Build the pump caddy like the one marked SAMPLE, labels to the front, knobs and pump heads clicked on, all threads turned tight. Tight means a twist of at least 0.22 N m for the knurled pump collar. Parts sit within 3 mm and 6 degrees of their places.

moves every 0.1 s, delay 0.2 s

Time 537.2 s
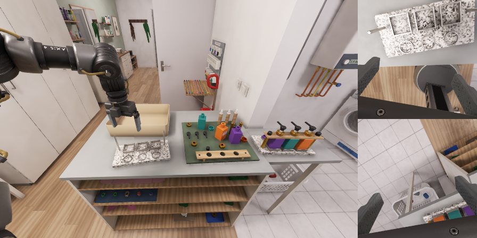C536 R664579299500600500403500523110e637500242 L442595363500600500597500477110e400511319 E514535

hold
R500497500 L500497500
R500490500e500491500 L500490500e500491500
R500482500e500482500 L500482500e500482500
R500478500e501477500 L500478499e500477501
R499482499e501481500 L499482499e500481501
R499489499e501489500 L500489500e500489500
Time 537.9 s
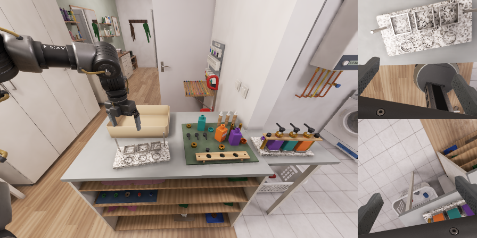C536 R664578299500600500403500523110e637501242 L442595363500600500597500477110e400512319 E514535

R500496500e500496500
L500500500
L500500500
hold
hold
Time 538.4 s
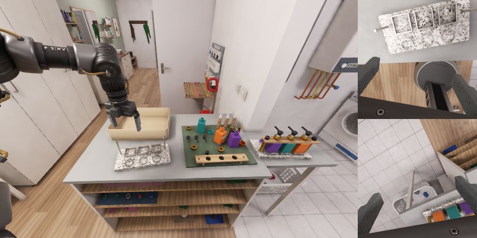C536 R664579299500600500403500523110e637500242 L442595363500600500597500477110e400511319 E514535

B500500501
B500500507
B500500516
B500500526
R498499501 L497500500 B500500535
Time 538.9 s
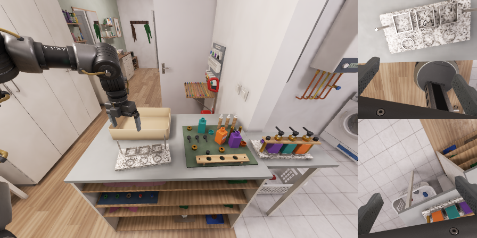C536 R664579299500600500403500523110e637500241 L442595363500600500597500477110e401511320 E514535

B500500544
R498499501 B500500552
R498500501 B500500559
R499500501 B500500565
L499500499 B500500571
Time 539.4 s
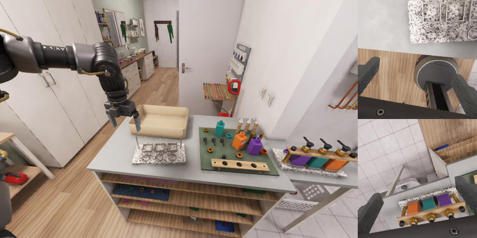C536 R664578299500600500403500523110e637500239 L442595363500600500597500477110e402511321 E514535

B500500575
B500500578
R499499500 B500500581
B500500583
B500500584
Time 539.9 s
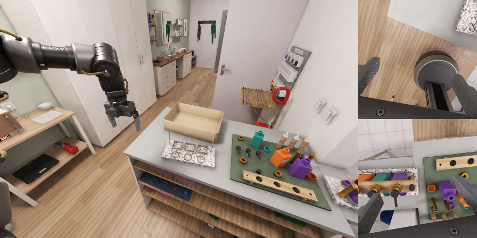C536 R664579299500600500403500523110e638500238 L442595363500600500597500477110e403511322 E514535

L499500500 B500500582
B500500581
B500500578
B500500574
B500500569
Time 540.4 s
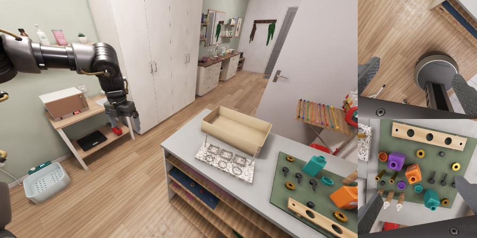C536 R664578299500600500403500523110e638500238 L442595363500600500597500477110e403511321 E514535

B500500564
B500500557
L501500499 B500500549
R501500499 L501500500 B500500540
R501500498 L502499500 B500500532
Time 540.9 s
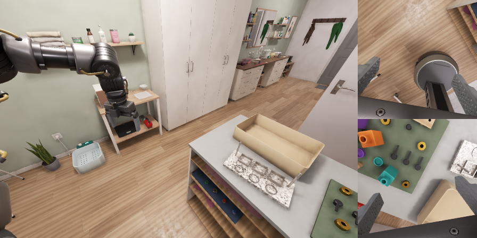C536 R664578299500600500403500523110e637500240 L442595363500600500597500477110e402511320 E514535

B500500523
B500500514
R501500498 L502500500 B501500505
B508500500
B520500499
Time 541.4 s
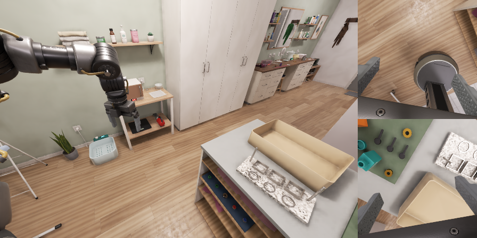C536 R664578299500600500403500523110e637500242 L442595363500600500597500477110e400511319 E514535

B533500499
B544500499
B554500499
R501502504 B560500499
B564500499
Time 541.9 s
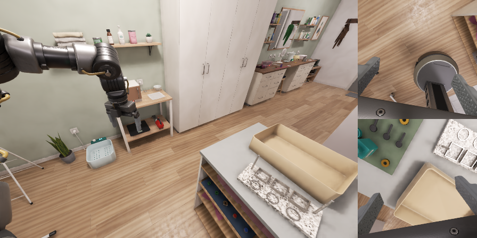C536 R664578299500600500403500523110e636500239 L442595363500600501597500477110e400512317 E514535

B564500499
B563500499
B559500499
B553500499
B544500499
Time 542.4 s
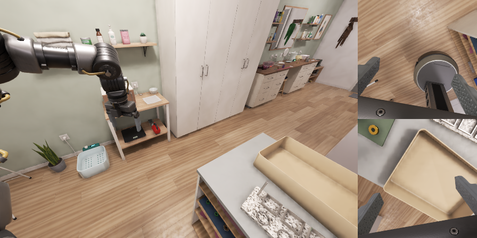C536 R664579299500600500403500523110e636500238 L442595363500600500597500477110e399511316 E514535

B533500499
B520500499
hold
B501500493
B499500482
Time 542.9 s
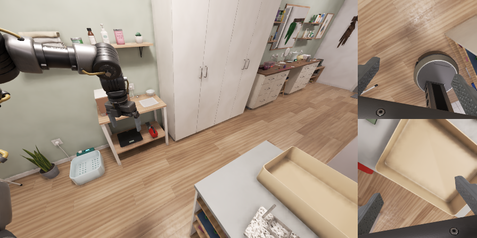C536 R664579299500600499403500523110e636500240 L442596363500600500597500477110e400511317 E514535

B500500468
R503502501 L503500502 B500500456
R503502500 B500500445
B500500437
R501499496 L501499498 B500500431
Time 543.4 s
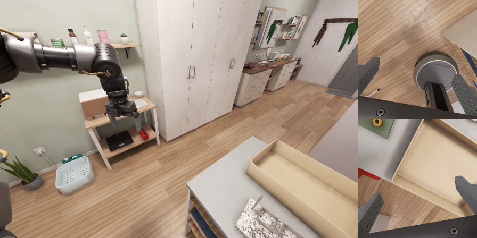C536 R665578299500600500403500523110e637500244 L443595363500600500597500477110e399511317 E514535

L500499498 B500500425
B500500422
B500500421
B500500423
B500500428
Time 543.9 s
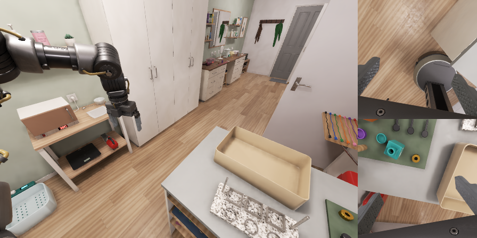C536 R665578298500600500403500523110e636500245 L443595363500600500597500477110e398511316 E514535

B500500433
B500500441
B500500450
R498500501 L498500500 B500500460
R499500502 B500500473
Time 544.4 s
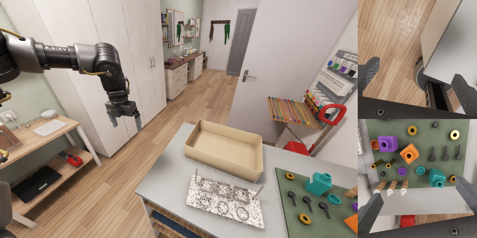C536 R664579298500600500403500523110e636500244 L443595363500600500597500477110e399511318 E514535

B500500486
R498499502 L497501499
hold
R498499501 L498500500
hold
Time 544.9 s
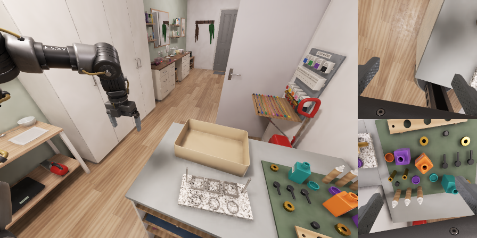C536 R664579299500600500403500523110e637500242 L442595363500600500597500477110e400511319 E514535

hold
hold
hold
hold
E498501
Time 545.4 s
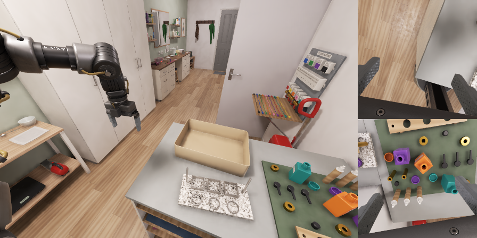C536 R664579299500600500403500523110e637500242 L442595363500600500597500477110e400511319 E514535

E482506
E454517
E419529
E390540
E373546
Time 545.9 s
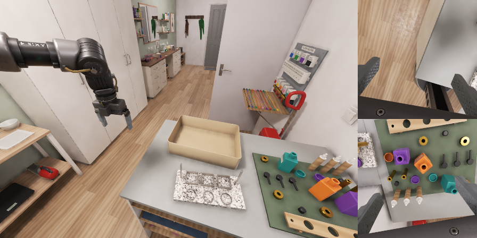C538 R656578316500600500401500513110e635499256 L428594356500600500599500488110e391511308 E508537

E373547
E389541
E420530
hold
hold
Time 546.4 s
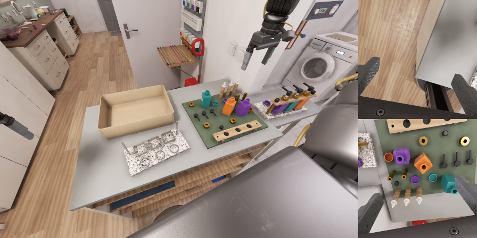C551 R576573391500600500412500453110e593494330 L367589291500600500588500548110e365506231 E472551

hold
hold
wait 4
R502499500
R505498500501501501500
R509497501501502502500
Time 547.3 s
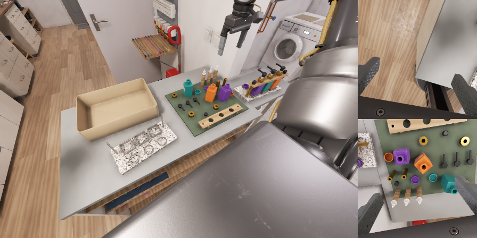C554 R558572398500600500418500443110e582494340 L361588277500600500582500557110e366505217 E466553

R513496501502503502500
R517495501502503503500
R520494501502504504500
R523493501503505504500
R526494501503505505500e523502487
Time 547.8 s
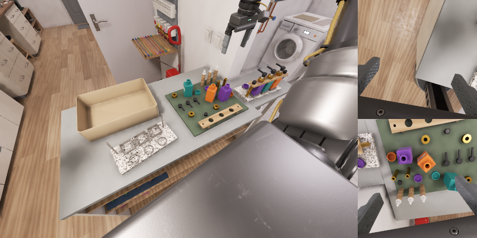C554 R563570399497600502416499446110e587494338 L361588277500600500582500557110e366505217 E466553

R529496500503505506500e526504486
R531497499503506507500e530507485
R532499499504506508500e533511484
R532503498504506508500e534514484
R532507497503506509500e534518484
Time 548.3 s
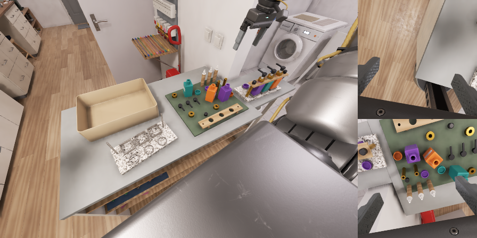C554 R575568399488599507412493453110e599496332 L361588277500600500582500557110e366505217 E466553

R530510496503506510500e534522485
R527514497503506511500e533526486
R523518497502505512500
R518522498502504512500
R511526499502503512500
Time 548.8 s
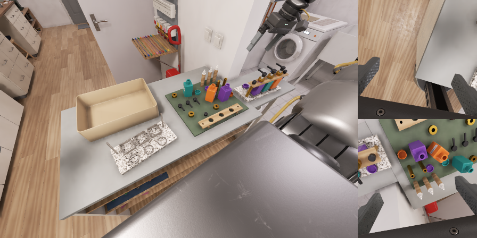C554 R590571398473595515410480462110e616505324 L361588277500600500582500557110e366505217 E466553

R504529500502502513500
R495530502501500513500
R487531504501499514500
R478531506502498513500
R468530509502496513500e504547511
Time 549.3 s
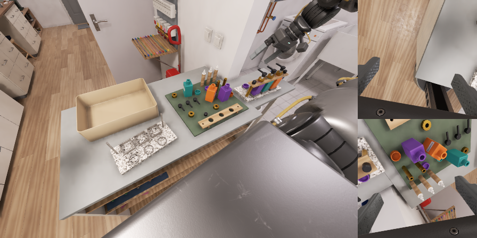C554 R594584398454587519415462465110e628524321 L361588277500600500582500557110e365505217 E466553

R459526511502494513500e497545517
R452522513502492512500e491541522
R446518513503491511500e485538523
R441514512503491509500e480534526 Le500499499
R437510511503490507500e476528529
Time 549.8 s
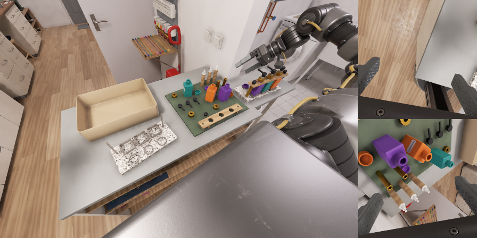C554 R578597402435574517428446457110e629545327 L361588277500600500582500557110e365505217 E466553

R433506511503489505500e470520533
R430504509502488503500e465512535
R436502507502488500500e463505533
R440501503503487497500e461500532
R445500501503486494500e458491530
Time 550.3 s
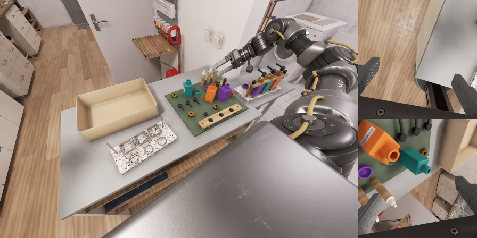C554 R548603407425566507443440444110e616558341 L361588277500600500582500557110e365505217 E466553

R449499499504486491500e457484529
R455499499506485489500e457478526
R463500497508484487500e459475520
R474503497508483486500e460474517
R484503498508483485500e462474514
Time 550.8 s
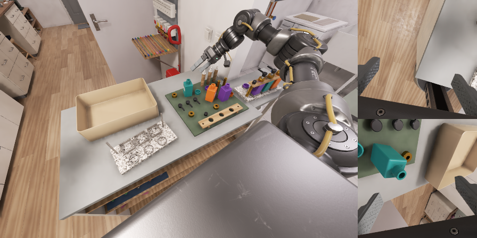C554 R522603408432573494452450428110e596553356 L361588277500600500582500557110e366505216 E466553

R494504499508483485500e466473510
R501504500508483485500e469474507
R507503501507484486500e473474504
R510500504507485486500e473477503
R514498505507487486500e477477501
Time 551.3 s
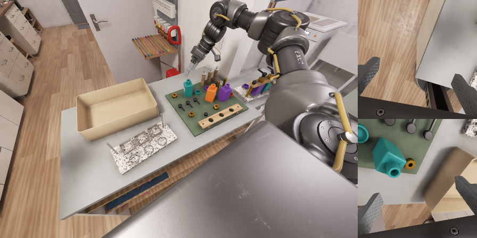C554 R515605407455588489466471410110e578541362 L361589277500600500582500557110e366505217 E466553

R516495507506488487500e477478500
R517492507506489488500e480478499
R517489508506490488500e481479498
R517487508505491489500e483481497
R516486508505493490500e485482497
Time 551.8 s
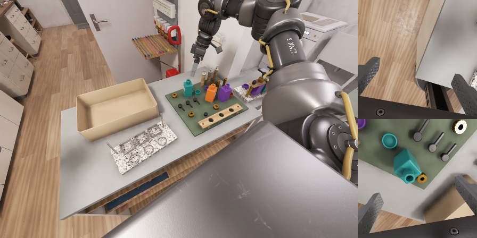C554 R521603410477597491483487402110e567530362 L361589277500600500582500557110e366505217 E466553

R515486508504494491500e488483495
R514488506504495492500
R512489505503496494500
R510490504502497495500
R508492504502497496500
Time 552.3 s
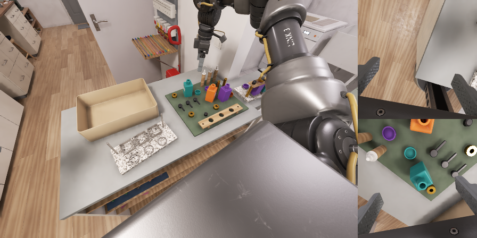C554 R529597414494600497494497400110e561521360 L361589277500600500582500557110e366505217 E466553

R505494503
hold
R501498500500500499500
hold
hold
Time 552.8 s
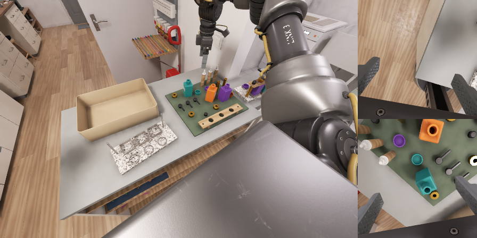C554 R532594415499600500498500400110e559519360 L361589277500600500582500557110e366505217 E466553

hold
R500512500500498500460
R500525500500496500460
R501542500500493500460
R500553501500491501460e508524507
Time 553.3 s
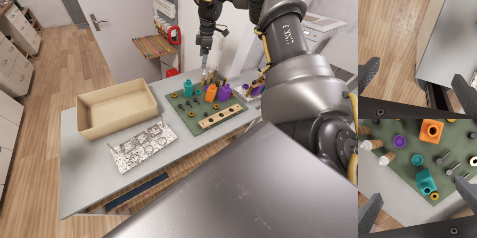C554 R532595415500600500499500400110e558519360 L361589277500600500582500557110e366505217 E466553

R500560500500489501468e508531508
R500561500500489501500e506537508
R500560500501489500500e505543508
R501557500501490500500
R501545500500493500500
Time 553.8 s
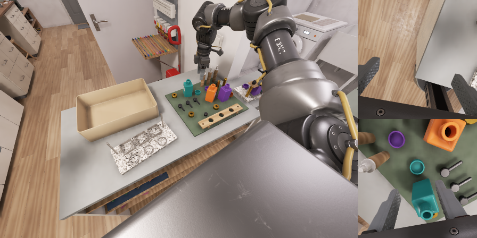C554 R532619415500600499514499401054e561532363 L361588277500600500582500557110e366505217 E466553

R500533500e498525503
R499516500e501516502
hold
hold
hold
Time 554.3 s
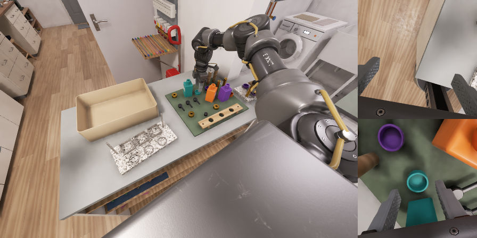C554 R532639415500600499523499403054e561547365 L361588277500600500582500557110e366505216 E466553

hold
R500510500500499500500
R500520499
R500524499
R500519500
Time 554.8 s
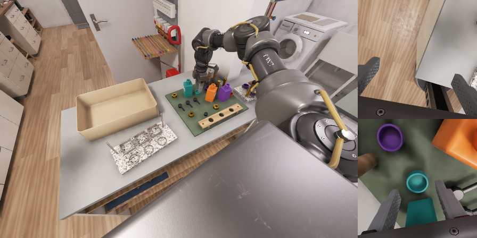C554 R532640415500600500524500403054e561548365 L361588277500600500582500557110e366505217 E466553

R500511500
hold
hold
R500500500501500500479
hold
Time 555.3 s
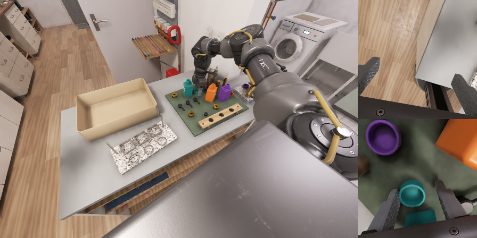C554 R532648415500600500524500403054e560553366 L361588277500600500582500557110e366505216 E466553

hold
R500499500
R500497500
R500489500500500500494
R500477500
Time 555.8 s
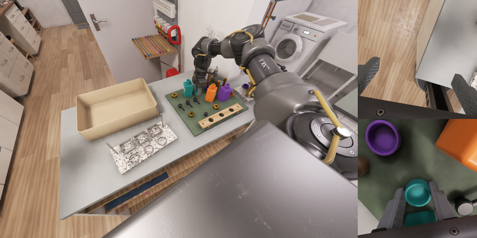C554 R532648415500600501524501403037e560553366 L361588277500600500582500557110e366505217 E466553

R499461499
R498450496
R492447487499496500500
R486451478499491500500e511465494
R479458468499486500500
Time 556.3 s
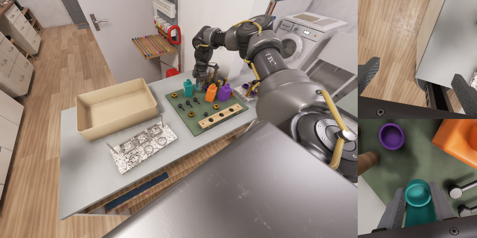C554 R532635415500600501524501403036e563545365 L361588277500600500582500557110e366505216 E466553

R476462463500485500500
R474465460500484500500e504471493
R474468459499484500500e499471493
R474477460499485500500e496476494
R475487463499486500500e493483496
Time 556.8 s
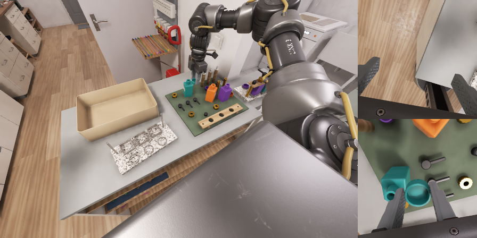C554 R523614400499600501544501410036e569530362 L361588277500600500582500557110e366505217 E466553

R474498463499484500500e490486497
R473505460499482500500e486491499
R471512456500481500500e483499502
R470515454500482500500e480502503
R471515456500483500500e476502503
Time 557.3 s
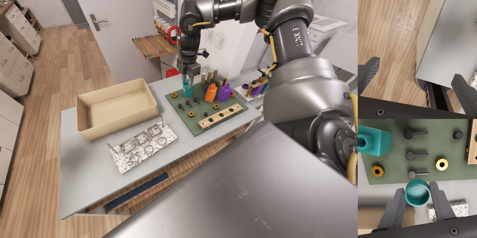C554 R510609381500600500566500425036e565521360 L361588277500600500582500557110e366505217 E466553

R473511459499484500500e475501502
R473506459499483500500e474499501
R472503458499482501500e471497499
R470501455500481501500e465495497
R469501452500480500500e459495495
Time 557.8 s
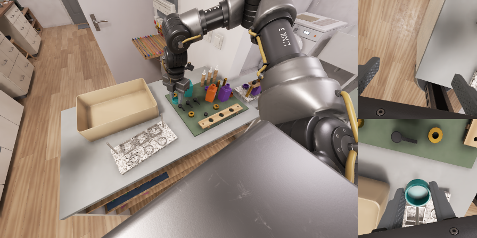C554 R497615361500600500585500447036e553522361 L361589277500600500582500557110e366505217 E466553

R468506452500481500500
R468513453499481500500
R470522455499482500500
R472529457500482500500
R474533459500483500500
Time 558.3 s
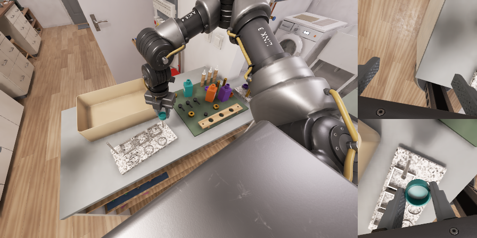C554 R482617338500600500597500477036e533521359 L361589277500600500582500557110e366505217 E466553

R474534460500483500500
R476533463500485501500
R479532468500487501500
R487528480500492500500
R494523491500496500500
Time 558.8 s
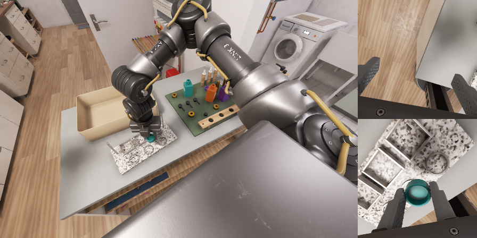C554 R469633318500600500600500505036e509533353 L361589277500600500582500557110e366505217 E466553

R499514498
hold
hold
hold
hold
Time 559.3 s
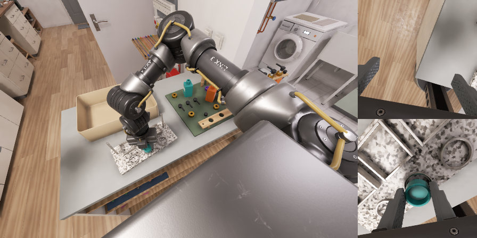C554 R465642313500600500599500513036e501541350 L361589277500600500582500557110e366505216 E466553

R500501501
R501502502
R502503502
R501503501
R500504500
